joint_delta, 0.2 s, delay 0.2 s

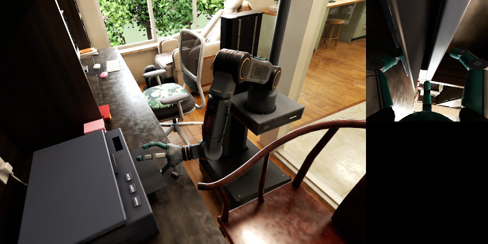R joints 63 57 103 -155 86 161, 196 -671 88, -34 -94 -8, -36 5 93, 103, tips 0 -59 147, 52 30 147, -51 30 147. Torso joints 397. Camera 766 -702 664, -75 27 -60, 39 92 -8

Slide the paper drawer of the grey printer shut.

R470444591565485524539t500475499i519511500m481511500
